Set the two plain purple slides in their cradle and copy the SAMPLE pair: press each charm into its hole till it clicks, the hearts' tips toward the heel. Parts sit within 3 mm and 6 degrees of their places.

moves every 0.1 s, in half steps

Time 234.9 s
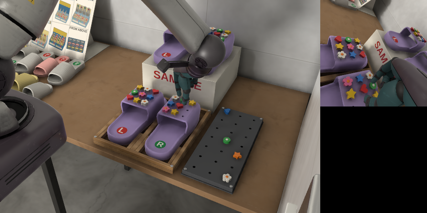C536 R520631445499600503472497596016t515525625i515568625m506544574r490540566l479539560e474516422

R610528436500542500500
R607546436500542500500
R603560440500542500500
R595568444500540500500
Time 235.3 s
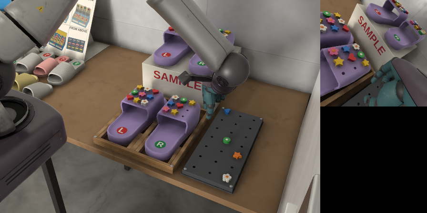C536 R540638434499600503498497600016t515525625i515569625m506544574r490540566l479539560e484525418

R584570449500536497500
R565564461500528497500
R539558474500518497500
R519542488
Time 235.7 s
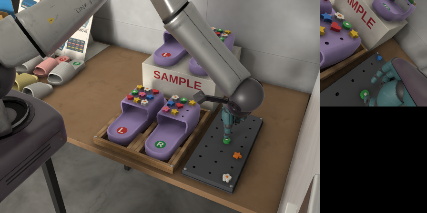C536 R552649426500600503516497599016t515525625i515569625m506544574r490540566l479539560e493535415

R504526496
R500508500501502499500
hold
R499498499500502500500
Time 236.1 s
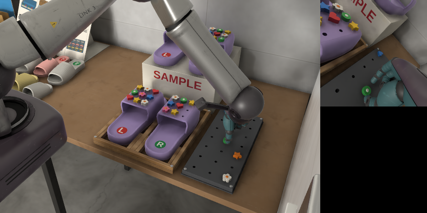C536 R553652426500600504517496598016t515525625i515569625m506544574r490540566l479539560e494538414

R499498499
hold
hold
R496504498
R496510498
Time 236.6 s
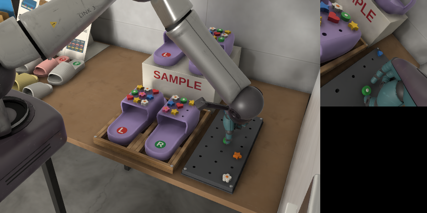C536 R553652426500600503518497598016t515525625i515569625m506544574r490540566l479539560e494538414

R496514498
R499514499
R499510499
R499508499
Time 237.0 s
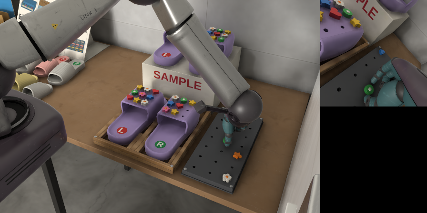C536 R553655426500600503518497598016t515525625i515569625m506544574r490540566l479539560e495539414

hold
R497502500
hold
Rt500506500i500495500
hold
Ri500495500
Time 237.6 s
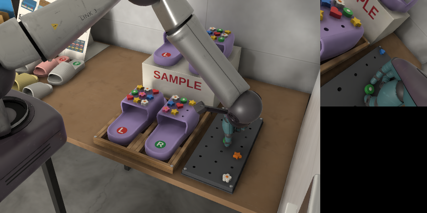C536 R553655426500600503518497598014t515526625i515567626m506544574r490540566l479539560e495540414

Rt500506500i500494500
Rt500506500
Rt500502499i500498499
Rt501505498i501495498m500500499r500500499l500500499
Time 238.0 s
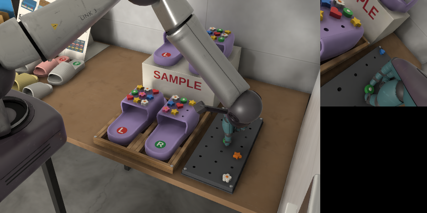C536 R553655426500600503518497598008t515530625i515563626m506544574r490540566l479539560e495540414

Rm500500497r500500497l500500497
Rt501507499i501495499
Rm500500497r500500497l501500497
Rm500500497l501501498
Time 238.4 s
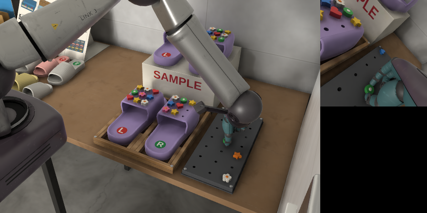C536 R553655426500600503518497598008t515530625i516562625m506544571r490540563l479539557e495540414

hold
Rm500500498r499501499l500501499
hold
R497500500
R497494500
R497488500
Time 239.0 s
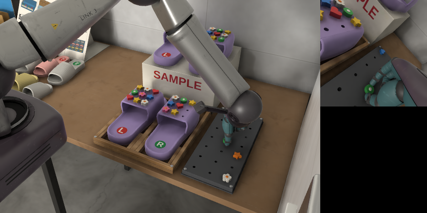C536 R553655426500600503518497598008t515530625i516562626m507544569r490541561l479540555e495540414

R497482500
R499476499
R496468498
R493456501500502500500
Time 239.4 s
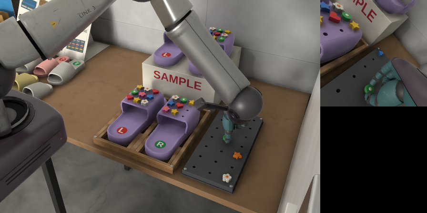C536 R553652426500600503518497598008t515530625i516562626m507544569r490541561l479540555e494537415

R474442505500508500500
R456428511500516500500
R434416518500524500500
R419410521500528500500
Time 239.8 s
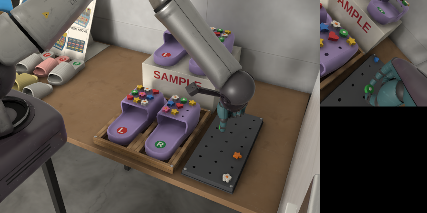C536 R549643427501600503523497597008t515530625i516562626m507544569r490541561l479540555e487526416

R404418526500532500500
R394432528500532500500
R393456529500530500500
R399480526500526500500
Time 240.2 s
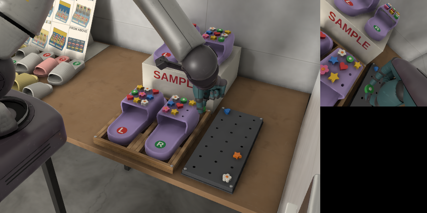C536 R531629432502600503542496591008t515530625i516562626m507544569r490541561l479540555e470509418

R423506520499518501500
R450522511499512501500
R477520505
R492512500
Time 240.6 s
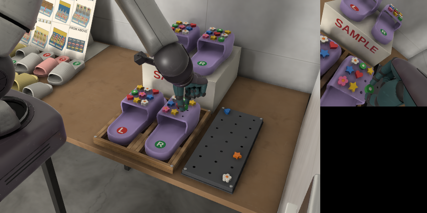C536 R521631435502600503550497587008t515530625i516562626m507544569r490541561l479540555e464506420

hold
hold
hold
R499506499
R499512499
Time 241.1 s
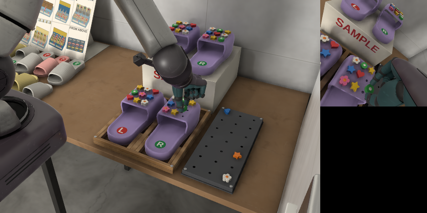C536 R521632435502600503550497587008t515530625i516562626m507544569r490541561l479540555e464507420

R499516499
R499516499
R499516499
R499516499
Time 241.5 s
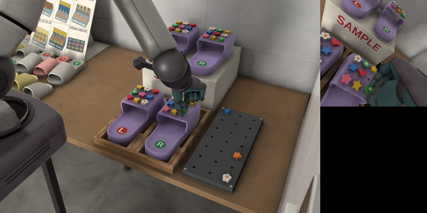C536 R521635435502600503550497587008t515530625i516562626m507544569r490541561l479540555e466509421

R499514499
R499512499e505514511
R499510499
R500510497
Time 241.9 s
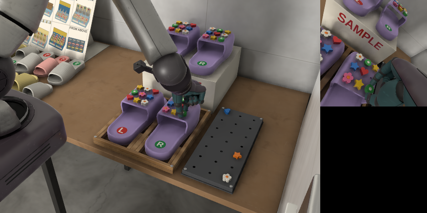C536 R521637435502600503550497587008t515530625i516562626m507544569r490541561l479540555e467511423

hold
hold
hold
Rt501505499i500496499
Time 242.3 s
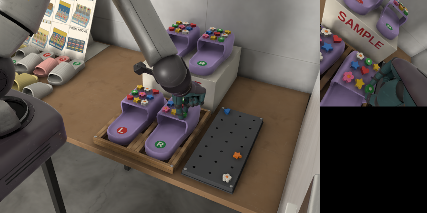C536 R521638435502600503550497587008t515530625i516562626m507544569r490541561l479540555e468512423

Rt500502500i500499500
Rt500499500i500501500
Rt500497500i500503500
Rt500495500i500505500
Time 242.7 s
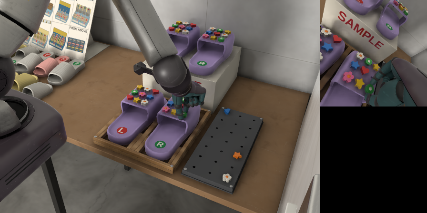C536 R521638435502600503550497587011t515528625i516564626m507544569r490541561l479540555e468512423

Rt500494499i500507499m500500502r500500502l500500502
Rt500496500i500504500m500499503l500499502
Rt500499500m500499504l500499503
Rr500500502
Rm500500502r500500502
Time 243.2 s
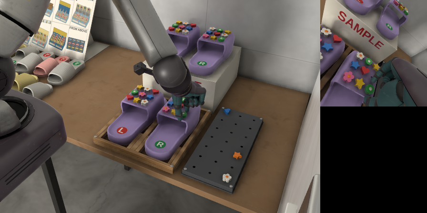C536 R521638435502600503550497587017t515524625i516570626m507543572r490541564l478539558e468512423

Rm500501502r500500502l501500501
Rl501500501
Rr500499501
Rt500500499
hold
R499494499
R499488499
R499476499
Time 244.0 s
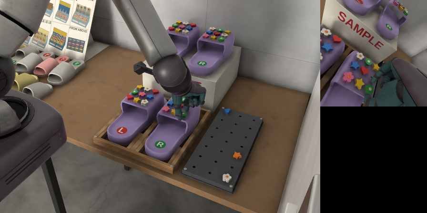C536 R521637435502600503550497587017t515525624i516569626m507544574r490540566l479539559e467511423

R500464494500502500500
R509466481500508500500
R523482457500520500500
R536506433500532500500
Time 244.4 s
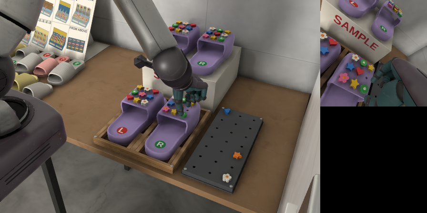C536 R522633433502600503553497584017t515525624i516569626m507544574r490540566l479539559e465507420

R547522418500542500500
R551530411501546499500
R553534407501548499500
R553534407500548500500e544540500
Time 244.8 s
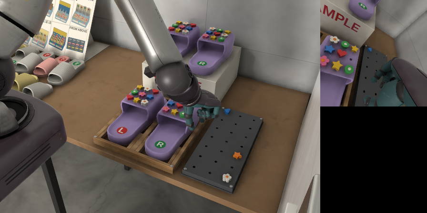C536 R530637419502600503573496569017t515525624i516569626m507544574r490540566l479539559e472512419

R553534407500548500500
R553534407499548499500
R551534406499546499500
R550534410499546499500
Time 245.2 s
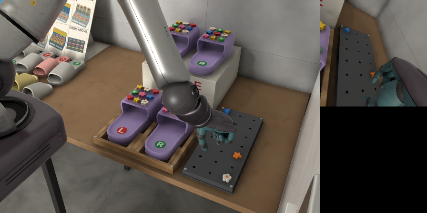C536 R539643404503600502589497546017t515525624i516569626m507544574r490540566l479539559e480518418

R548532414500544500500
R539536431500536500500
R526540451500524500500
R512536475499512499500
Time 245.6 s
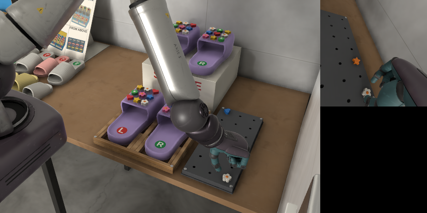C536 R546649391503600501596497526017t515525624i516569626m507544574r490540566l479539559e487525416

R503524489
hold
hold
hold
